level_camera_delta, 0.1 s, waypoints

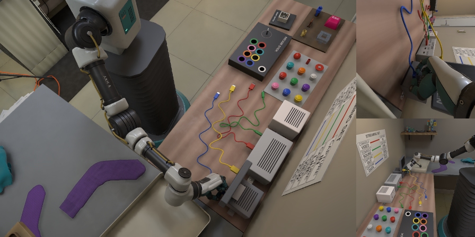R 91 973 120, 64 66 -40, 54 -1 84, 4, tips 20 33 105, 21 60 108, 7 45 63, -10 43 56, -22 42 51. Base. Camera 1012, -8 91 42, 100 9 0

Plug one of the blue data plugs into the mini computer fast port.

R505499495500500500496t499516492i501482490m500500500r500500500l501499501 B500500500
